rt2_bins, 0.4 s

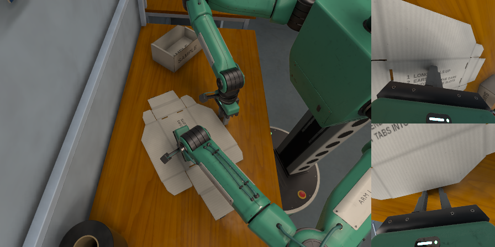R 388 -67 14, -3 7 -100, 12 -99 -8, 30. L 586 11 15, 10 -42 -90, 19 -88 44, 0. Base. Camera 684 395 789, -15 -52 -84, -97 24 3

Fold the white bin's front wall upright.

0 129 127 130 138 127 164 186 128 128 128 128 128 128 255 128 128 128
